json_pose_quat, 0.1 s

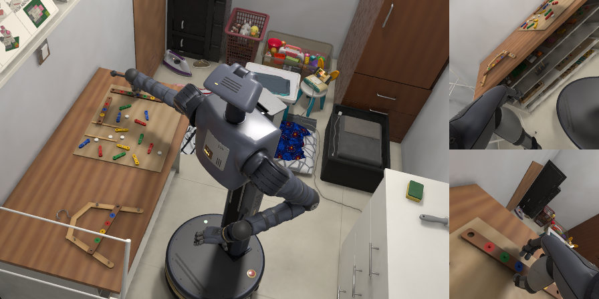R -35 -796 38, 1 0 -100, -76 -65 0, 36, tips 16 21 125, 24 72 125, 7 72 125, -10 40 66, -21 39 59. L 199 137 35, 0 0 -100, -50 86 0, 96, tips 15 12 123, 21 -106 124, 4 -106 125, -13 -107 122, -28 -104 102. Base. Camera 870 747 1622, -49 -46 -74, -77 63 11
{"right": {"position": [-0.035, -0.796, 0.038], "rotation": [0.000, -0.908, 0.419, -0.004], "gripper": 0.036, "thumb": [0.016, 0.021, 0.125], "index": [0.024, 0.072, 0.125], "middle": [0.007, 0.072, 0.125], "ring": [-0.010, 0.040, 0.066], "little": [-0.021, 0.039, 0.059]}, "left": {"position": [0.199, 0.137, 0.035], "rotation": [0.001, 0.260, -0.966, 0.000], "gripper": 0.096, "thumb": [0.015, 0.012, 0.123], "index": [0.021, -0.106, 0.124], "middle": [0.004, -0.106, 0.125], "ring": [-0.013, -0.107, 0.122], "little": [-0.028, -0.104, 0.102]}, "base": [0.000, 0.000, 0.000]}

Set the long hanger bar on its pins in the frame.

{"right": {"position": [-0.035, -0.796, 0.026], "gripper": 0.028, "thumb": [0.015, 0.025, 0.125], "index": [0.024, 0.067, 0.125], "middle": [0.007, 0.067, 0.125]}}
